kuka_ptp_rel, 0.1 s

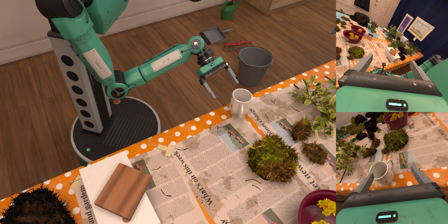R joints 13 -7 -30 100 -50 -84 -115, 622 -107 127, 71 -46 -53, -61 -78 -14, 110. L joints 51 26 -15 101 -72 82 -12, 582 110 500, -2 -98 -21, -93 -6 36, 110. Torso joints 683. Camera 634 -929 888, -19 63 -75, 96 29 0

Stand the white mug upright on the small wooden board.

R: PTP_REL {A1 0.71, A2 0.09, A3 -0.81, A4 -0.99, A5 1.79, A6 0.53, A7 -2.64}
